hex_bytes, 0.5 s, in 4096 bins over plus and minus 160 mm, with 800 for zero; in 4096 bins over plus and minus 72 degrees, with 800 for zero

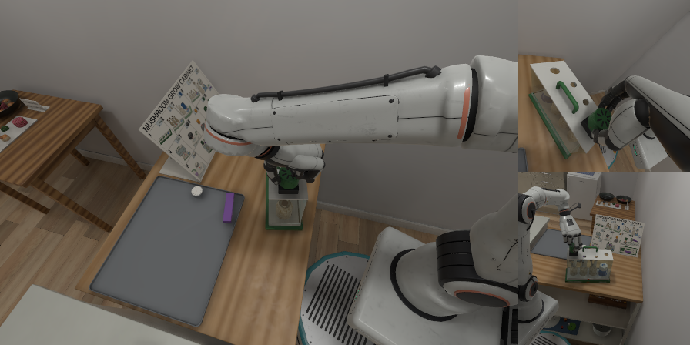R 63 513 347, 0 100 2, 91 0 40, 47, tips 21 30 176, 33 99 178, 9 99 177, -14 61 80, -31 59 72. Base. Camera 791, -3 82 57, 100 4 0

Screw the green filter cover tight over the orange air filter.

7E280480A7F2801D34C35800800800800800800800800800800800800800800800800800800
